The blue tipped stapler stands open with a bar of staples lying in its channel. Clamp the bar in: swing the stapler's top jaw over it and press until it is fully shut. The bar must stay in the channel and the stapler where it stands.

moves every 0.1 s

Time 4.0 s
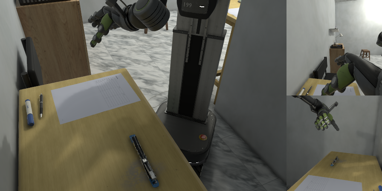C538 R463570413426567500482480596084t516498613i525600610m507602614r489602610l471598591e514523460

R501499501
Ri499500500m500499500
Ri497500500m499483499r499492502l500498501
Ri494500500m499459487r498467499l501481506
Ri494500499m499451466r499446480l502457498
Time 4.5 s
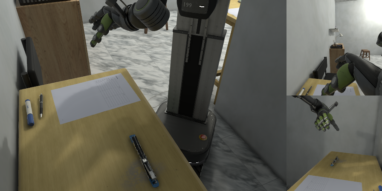C538 R463570413426567501482480596073t516498613i521600610m506574609r487582612l471587595e514523460

Ri495500499m500467462r500454457l503449477
Rm500486472r501476456l503464464
Rm501497488r501497471l502486470
Rm501498494r500501489l500500485
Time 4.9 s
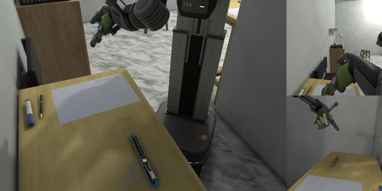C538 R463570413426567501483480596061t516498613i517600609m506550575r488546566l474543562e514523460

Rm501499495l500501494
R501501501
R501505501r500500499e500507500
R501512500e500514500
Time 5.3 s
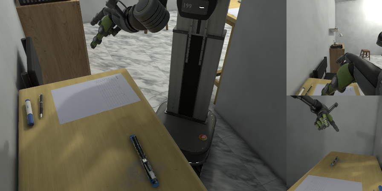C538 R463572413426567501482480596061t516498613i517600609m507549571r488546564l474544558e514524460

R501518500e500519500
R501523501e500521499
R501526501e500524499
R501525501e500524499
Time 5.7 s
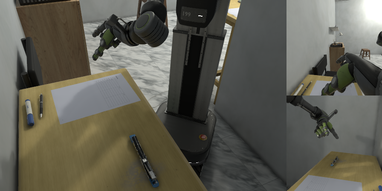C538 R463583413426567501482480596061t516498613i517600609m507549571r488546564l474544558e514533459

R501522500e500523500
R501520501e500522500
R501520501e500522500
R500520501e500522500
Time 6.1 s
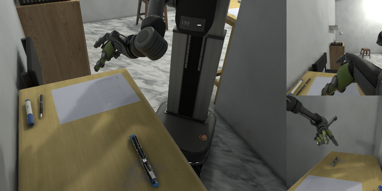C538 R463592413426567501482480596061t516498613i517600609m507549571r488546564l474544558e514543459

R500522501e500523500
R501524501e500524500
R501523500e500524500
R501521500e500523500
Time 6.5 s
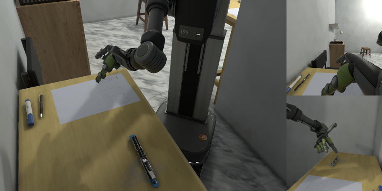C538 R463602413426567501482480596061t516498613i517600609m507549571r488546564l474544558e514553459

R501520501e500522500
R501521501e500522500
R501519501e500521500
R501515501e500519501
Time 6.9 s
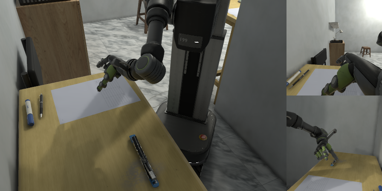C538 R463610413426567501482480596061t516498613i517600609m507549571r488546564l474544558e514562459

R501508501e500512501
hold
hold
hold
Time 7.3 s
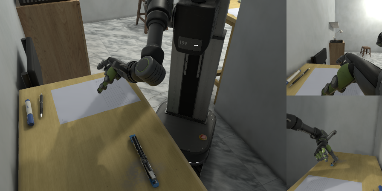C538 R463611413426567501482480596061t516498613i517600609m507549571r488546564l474544558e514564460

hold
R504502497500494499500t500502500i500498501
R506503494500488498500t500508500i499493502
R509504492500484497500t500512500i499490503
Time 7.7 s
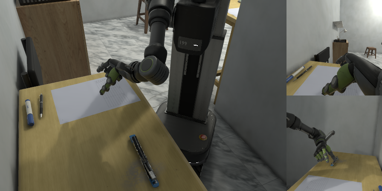C538 R465613411428569493472480594054t516502614i517596610m507549571r488546564l474544558e515562461

R509504491500483497500t500511500e499484510
R509504490500482496500t500511500i500493502e496483512
R508504491499482496500t500511500i500491502e494484512
R509504491500482496500t500510500i500489502e493486511
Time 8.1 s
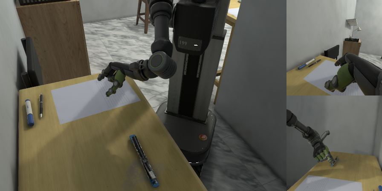C538 R468615407436572475448482583036t516516614i517586612m507549571r488546564l474544558e514556465

R509505490500482496500t500508500i501489501
R509505490500482496500t500499500i500498500
R509504491500482496500t501508498i501492500m500500499r500500499l500500499
R509504490500482497500t500499500i500499500m500501500r501500500
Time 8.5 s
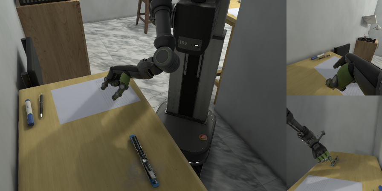C538 R472617402448575460427485567024t517522613i518574613m507549570r488546563l474544558e513550470

R508504490500482497500t500503500i500501500r500500501
R508505490500482496500t499501501r500500501
R508504490499482496500t500502500l500500501
R508504491500482496500i500502500
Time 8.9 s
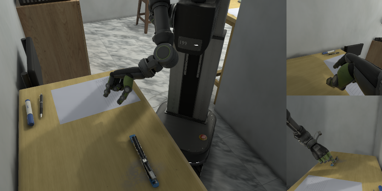C538 R476619397464578448412490546024t516523614i518576613m507550571r488546564l474544558e511547474

R508504490500482496500
R508505490500482496500
R508505489500482496500
R508505490500482497500
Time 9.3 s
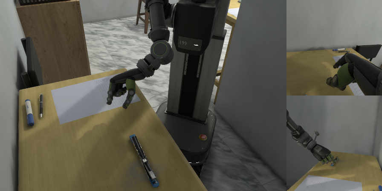C538 R479622392483579442402495521024t516523613i518576613m507550571r488546564l474544558e507545477

R507504489499482497500
R507504489499482496500
R507505489500482496500
R508505490500482496500
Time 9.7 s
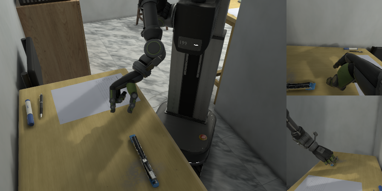C538 R483624388503579439400500495024t516523613i518576613m507550571r488546564l474544558e502544480

R508505490500482497500e491501504
R508504490500483497500
R507503490500485497500
R505502493500489498500
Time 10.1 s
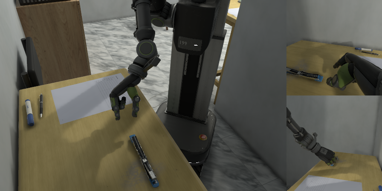C538 R486626384520579442404504472024t516523613i518576613m507550571r488546564l474544558e498545481

R503501496500493499500
R502500498500496499500
hold
hold
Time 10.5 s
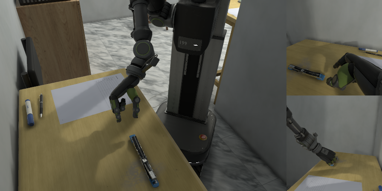C538 R487626383524579443406505468024t516523613i518576613m507550571r488546564l474544558e496546481

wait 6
R502499501
hold
hold
hold
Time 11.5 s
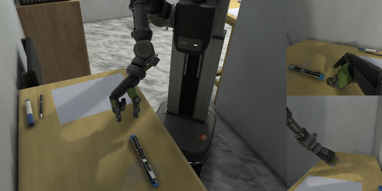C538 R487626383524579443406505468024t516523613i518576613m507550571r488546564l474544558e496546481

R506506488
R511513477
R513518476
R510518482
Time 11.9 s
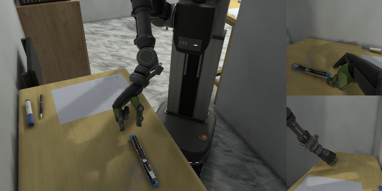C538 R490631376524579444406506468024t516523613i518576613m507550571r488546564l474544558e498550474

R506515489
R504512493499500500500
R503508496
R502504498
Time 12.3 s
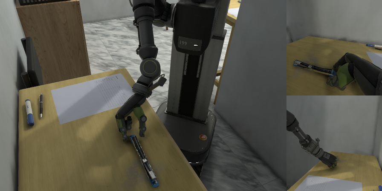C538 R492637372524579443406506468024t516523613i518576613m507550571r488546564l474544558e499555470

R501501499
hold
hold
hold
R500499501t500505500i501494500
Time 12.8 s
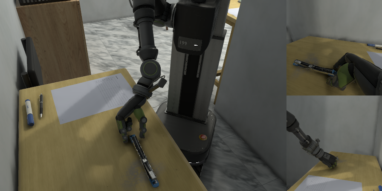C538 R492637372524579443406505468024t516523613i518576613m507550571r488546564l474544558e499555469

Rt500511500i501489499
Rt500512500i501488499
R501499501t500511500i501491499
Rt500501499i500501500r500500499l500500499
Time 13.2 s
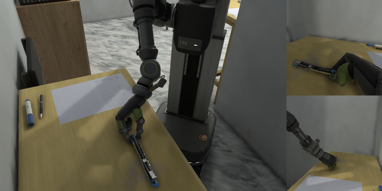C538 R492637372524579443406505468007t516535614i519565613m507550571r488546564l474544558e499555469

Rt500499499i500501500m500500499r500500498
Rt500502499i500497499m500499498l500500498
Rr500500498
Rt500504500
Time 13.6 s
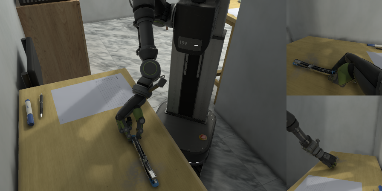C538 R492637372524579443406505468006t516533613i519561612m507550569r488546562l474544557e499555469

Ri500501500
hold
Rt501504499
hold
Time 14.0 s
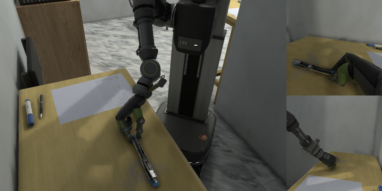C538 R492637372524579443406505468006t516534614i519562612m507549569r488546561l474544556e499555469

hold
R501494500
R501489499
R502483498499500500500
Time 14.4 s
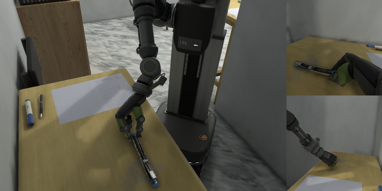C538 R492635372524579443406506468006t516534613i519562612m507549569r488546561l474544556e499554470

R503479496498500500500
R504476492497500499500
R506477488497500499500
R507478484497499499500
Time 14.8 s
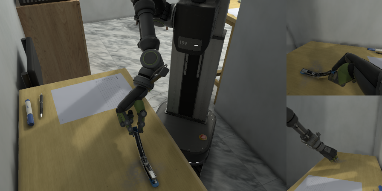C538 R494625368525576440406506467006t516534613i519562612m507549569r488546561l474544556e499553472

R509481482498499499500
R509485479498500499500
R510488477497500498500
R511491475497499498500
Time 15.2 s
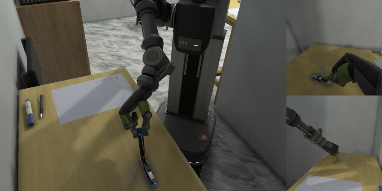C538 R497620358527574438406507467006t516534613i519562612m507549569r488546561l474544556e500556469

R511495474497499498500
R511500473
R512504473498500498500
R511509474497500498500
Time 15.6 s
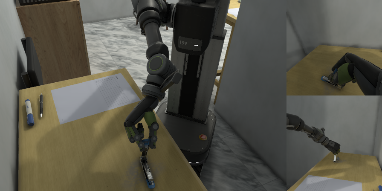C538 R502620347530571437406509466005t516534613i519562612m507549569r488546561l474544556e503565461

R510512477497499498500
R509515480497499498500
R508517483
R506517487497500499500
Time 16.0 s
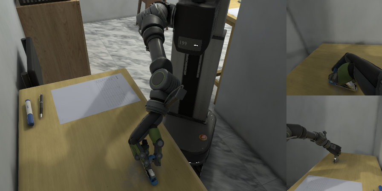C538 R505627339532569435407510465004t517535613i519561612m507549568r488546561l474544556e507578456

R505517490
R503515493498500499500
R503512495
R502508498499500499500
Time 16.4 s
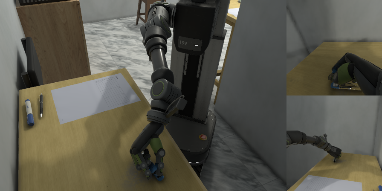C538 R506632336533567434407510464005t516534613i519562612m507549568r488546561l475544556e511587453

hold
hold
R504504500498499501500
R506503501498499504500
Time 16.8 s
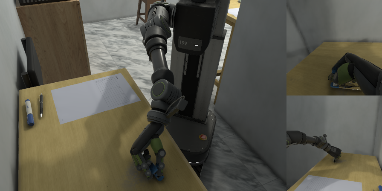C538 R506632336532568434407508463005t516534613i519562612m507549568r488546561l475544556e511587453

R508503502497498506500
R508503502496498506500
R507502503496498507500
R507502503497498507500
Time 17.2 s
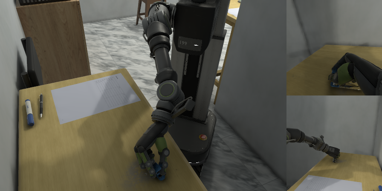C538 R509632337527568432408496460005t516534613i519562612m507549568r488546561l475544556e512583454

R506502503497498506500
R504501503497499504500
R503501502498500502500
R503501501499500501500
